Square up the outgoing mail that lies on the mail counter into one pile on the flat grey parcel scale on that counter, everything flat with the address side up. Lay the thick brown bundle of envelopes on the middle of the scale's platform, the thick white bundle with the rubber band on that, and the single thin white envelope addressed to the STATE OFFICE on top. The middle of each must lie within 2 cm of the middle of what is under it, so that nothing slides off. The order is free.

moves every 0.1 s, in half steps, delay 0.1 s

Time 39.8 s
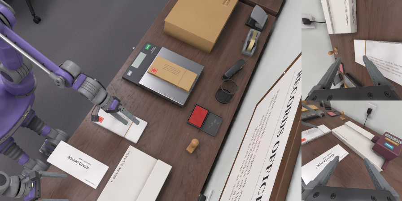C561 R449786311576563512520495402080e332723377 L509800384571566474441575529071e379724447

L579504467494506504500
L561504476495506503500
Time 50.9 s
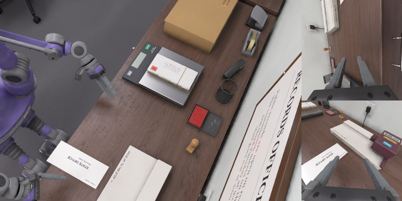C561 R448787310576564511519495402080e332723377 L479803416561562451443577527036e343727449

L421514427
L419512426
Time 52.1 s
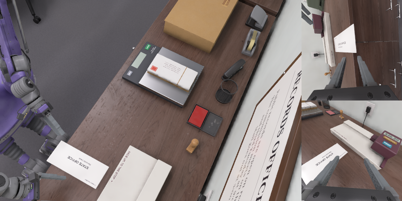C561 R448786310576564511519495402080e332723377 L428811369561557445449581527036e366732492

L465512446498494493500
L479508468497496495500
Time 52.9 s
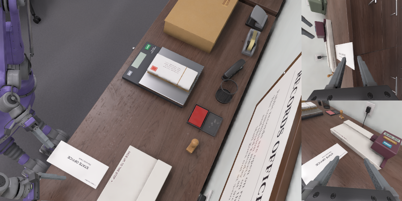C561 R448786310576564511519495402080e332723377 L424815358566553447452584524036e375726474

L529520478
L520510486
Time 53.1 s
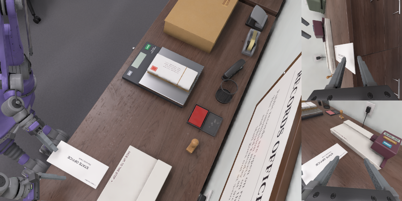C561 R449787310576564511519495402080e332723377 L428817355566554447451584525036e376725468

L511500493
L503484497
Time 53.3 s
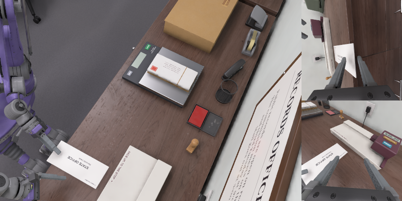C561 R449786310576564511519495402080e332723377 L430818354566554447451584525036e376725466

L503466499500500500464
L505444497497500497500
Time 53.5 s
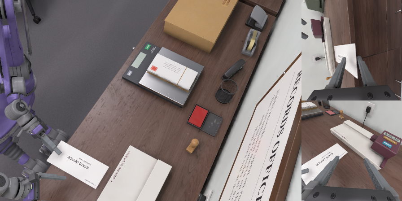C561 R449787310576564512519495402080e332723377 L430816354566554447451584525036e375725470

L510424495496500492500
L516416491497500491500
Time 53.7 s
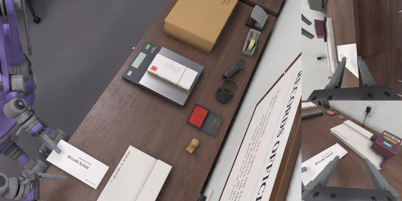C561 R449786310576564512519495402080e332723377 L431809354566552447452585524036e374726476

L523414489495500490500
L529416484495500490500
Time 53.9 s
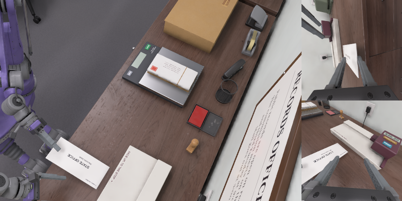C561 R448786310576564512519495402080e332723377 L432802353567551446454586524036e373727478

L530424485494500492500
L520454490496500494500
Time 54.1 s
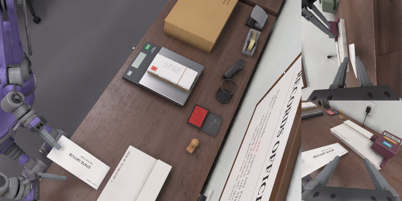C561 R448786310576564512519495402080e332723377 L436791351569547445458588522011e371728481

L508484496
hold
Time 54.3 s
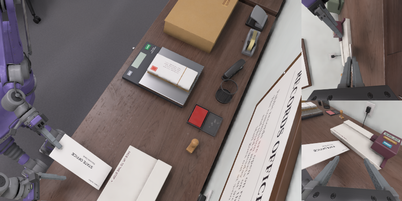C561 R449787310576564512519495402080e332723377 L438787350570545445459589521003e371728481

hold
hold
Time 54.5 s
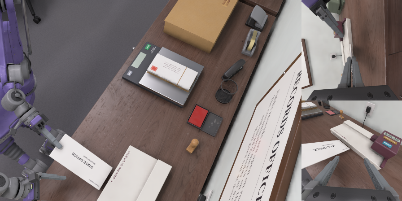C561 R449786310576564511519495402080e332723377 L438787350570545444459589521003e371728481

hold
L506490527501502503500
L511480554501502504500
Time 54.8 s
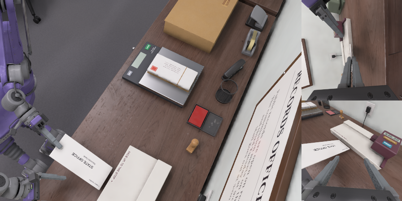C561 R449787310576564512519495402080e332723377 L438786350570545444459589521003e369729483

L521472575499502504500
L534470581499502502500
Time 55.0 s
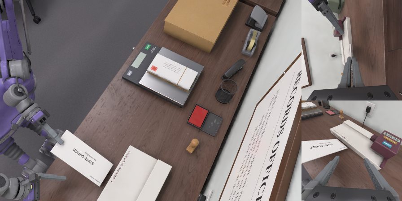C561 R449786310576564512519495402080e332723377 L439784358568547444457588521003e363732491

L549474580502502501500
L560476577
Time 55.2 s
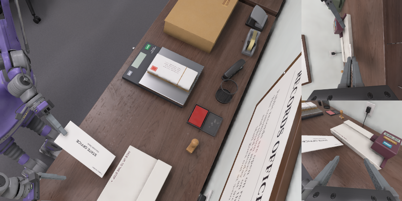C561 R449786310576564512519495402080e332723377 L444781367567548443457587522003e352734493

L569478576501494498500
L576482574501490496500
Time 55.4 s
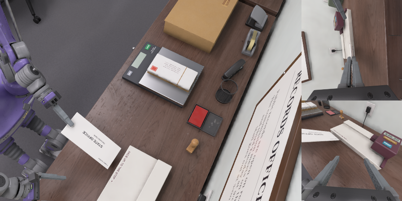C561 R448786310576564512519495402080e332723377 L450778375567548443456587522003e342735489

L581488572501488496500
L583492572503488497500
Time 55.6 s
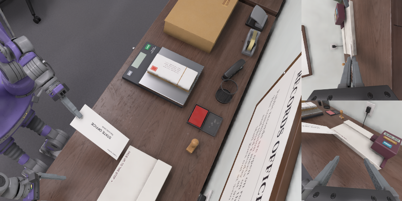C561 R448786310576564512519495402080e332723377 L459776383570547446457588521003e335734481

L583496574503490497500
L583498574503490497500
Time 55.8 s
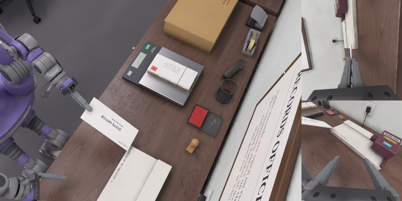C561 R448786310576564511519495402080e332723377 L468776391572547450456588520003e333732471

L580496576501492496500
L579496579499494496500
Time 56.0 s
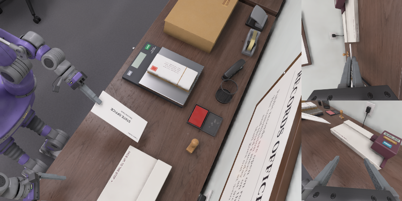C561 R448786310576564511519495402080e332723377 L477776399575547453457588519003e334730462

L576496581500496494500
L574496582500496494500
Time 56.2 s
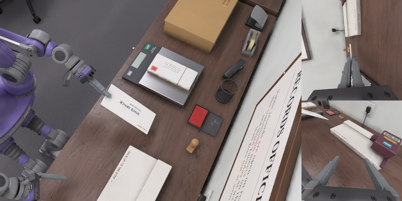C561 R448786310576564511519495402080e332723377 L483775405576546453457589518003e336729457

L573496584499498496500
L571496585497500495500
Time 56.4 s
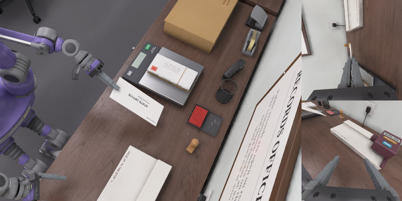C561 R448786310576564511519495402080e332723377 L491775414577544454459590518003e341727449

L569496584497502495500
L568498586497502495500
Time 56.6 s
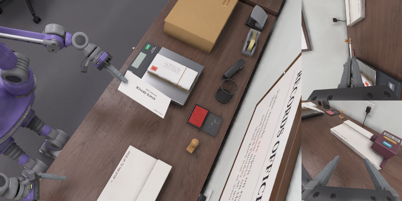C561 R449786310576564511519495402080e332723377 L501774426578542453461591517003e354725443

L565500587497502495500
L564502587496504492500
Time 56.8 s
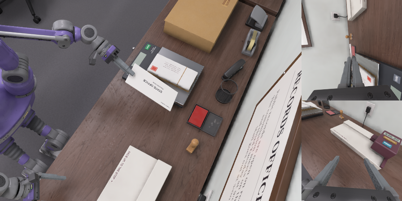C561 R448786310576564512519495402080e332723377 L508774435578540452463591516003e364724442

L563504589496506492500
L563506589496506494500
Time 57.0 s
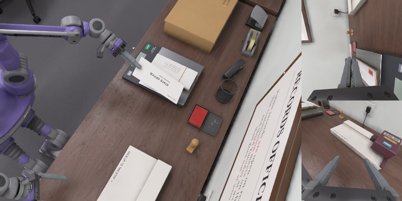C561 R448786310576564512519495402080e332723377 L513774442578538450465592516003e369724442

L558510585496506494500
L554514579496506494500
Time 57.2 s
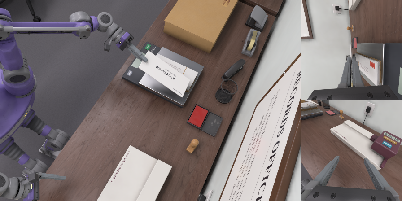C561 R448786310576564512519495402080e332723377 L520775452577535447468593515003e380724445

L547520568497506495500
L537526553499504497500
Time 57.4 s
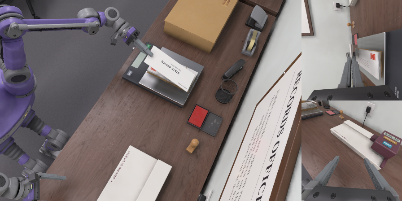C561 R448786310576564512519495402080e332723377 L527777463577532444471595514003e393727452

L525526527
L513524506
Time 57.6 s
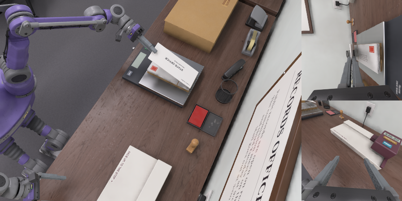C561 R449786310576564512519495402080e332723377 L531780468576531443471595514003e398729455

L505516497500500500500
L501506498
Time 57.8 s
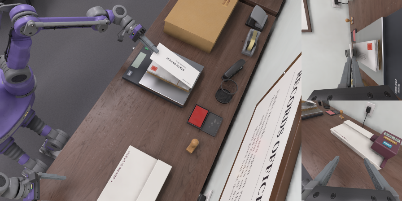C561 R449786310576564511519495402080e332723377 L532782468576531443471595514003e399729456

hold
hold
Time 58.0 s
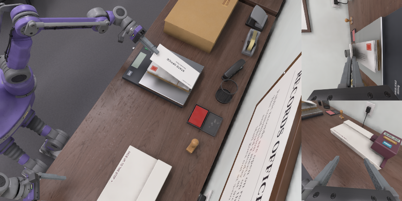C561 R449786310576564511519495402080e332723377 L532783468576532443471595514003e399729456

L500500500500500500540
L500500500500500500540
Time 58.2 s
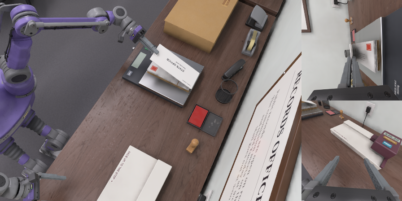C561 R448786310576564511519495402080e332723377 L532783468576532443471595514004e399729456

L500500500500500500540
hold
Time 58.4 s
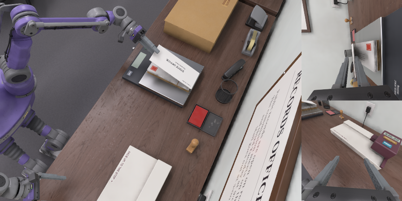C561 R449786310576564511519495402080e332723377 L532783468576532443471595514026e399729456

hold
hold
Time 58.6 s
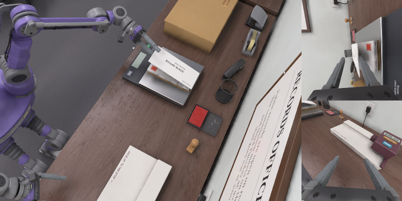C561 R448786310576564511519495402080e332723377 L532783468576532443471595514044e399729455

L500502500501500503500
L500516500506500515500
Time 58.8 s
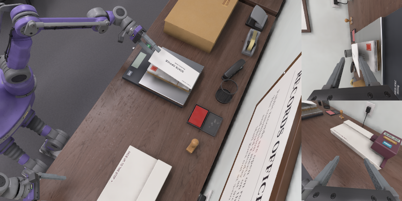C561 R449786310576564511519495402080e332723377 L532783468576532443471594515044e399729455

L500532500512500527500
L500538500516500533500
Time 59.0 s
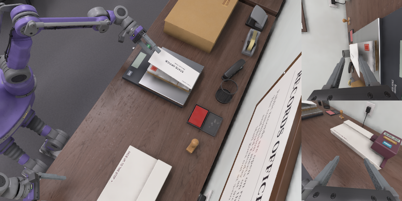C561 R448786310576564511519495402080e332723377 L532786468572542444462590518044e400730455

L497534501518500534500
L493532502518500535500
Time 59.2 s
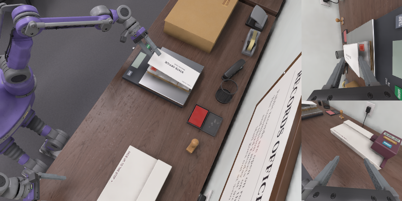C561 R449786310576564511519495402080e332723377 L531790468566554448451583524044e401730456

L487528506516500533500
L477516513510500520500
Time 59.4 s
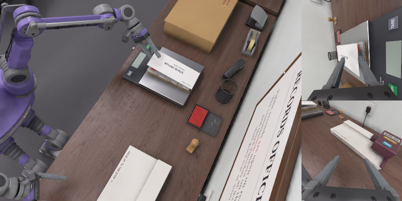C561 R449787310576564511519495402080e332723377 L530793469558565451440575529044e402731456

L470504515
L477500511
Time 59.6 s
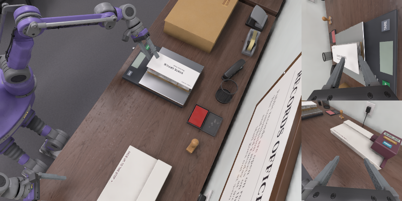C561 R449787310576564511519495402080e332723377 L527794470556568452438573530044e400730455

hold
L500500500
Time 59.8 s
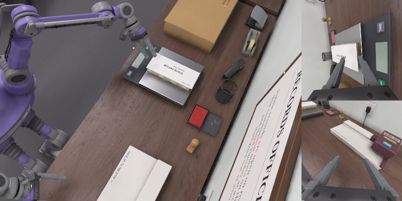C561 R448786310576564511519495402080e332723377 L526794471556567452438573530044e400730455

hold
L497498501
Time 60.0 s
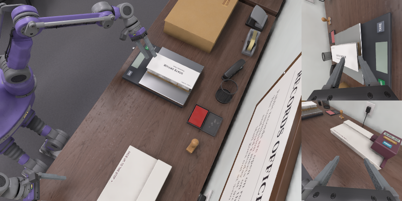C561 R449787310576564511519495402080e332723377 L526794471556568452438573530044e400730455

L485492512
L470480526500500500536
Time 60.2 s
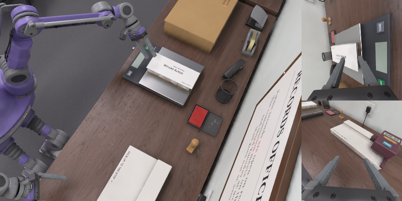C561 R449786310576564511519495402080e332723377 L525794471556568452438573530044e400730455

L452460541
L440442552
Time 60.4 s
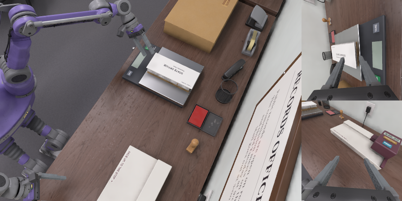C561 R449787310576564511519495402080e332723377 L520789476556568452438573530061e396728454

L435434554
L438434551
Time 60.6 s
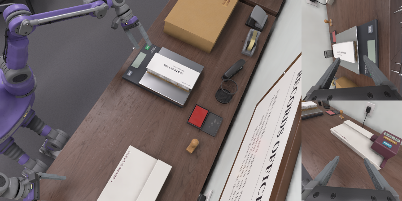C561 R448786310576564512519495402080e332723377 L514784480556567452438573530080e394727454

L450442542
L464456530
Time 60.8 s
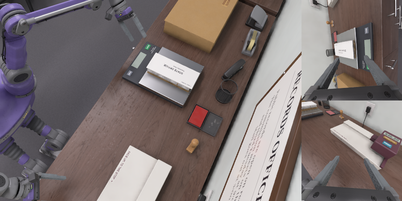C561 R448786310576564512519495402080e332723377 L507775487556568452438573530080e390726452

L482476515
hold
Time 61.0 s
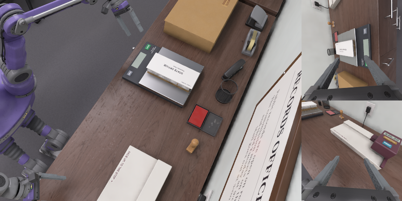C561 R448786310576564512519495402080e332723377 L504772489556568452438573530080e389726452

L502500501
hold
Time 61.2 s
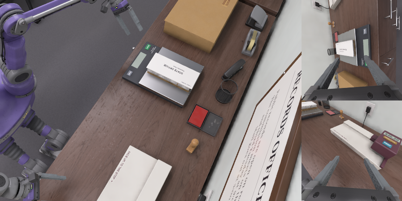C561 R449787310576564511519495402080e332723377 L504772489556568452438573530080e389726452

hold
hold
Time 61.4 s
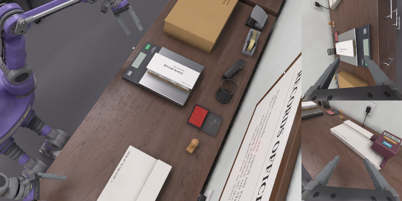C561 R449786310576564511519495402080e332723377 L504772489556568452438573530080e389726452

hold
hold
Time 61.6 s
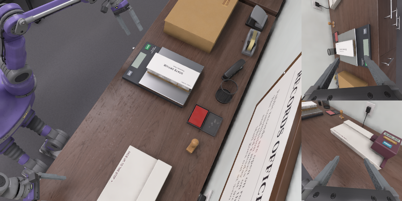C561 R449786310576564511519495402080e332723377 L505772489556568452438573530080e389726452

hold
hold
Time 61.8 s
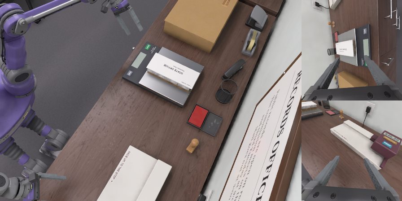C561 R449786310576564511519495402080e332723377 L505772489556568452438573530080e389726452

hold
hold
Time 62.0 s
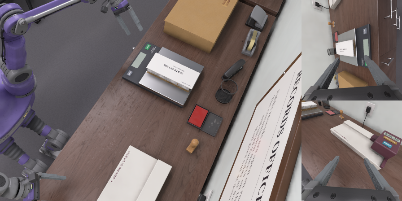C561 R449786310576564511519495402080e332723377 L505772489556568452438573530080e389726452

done
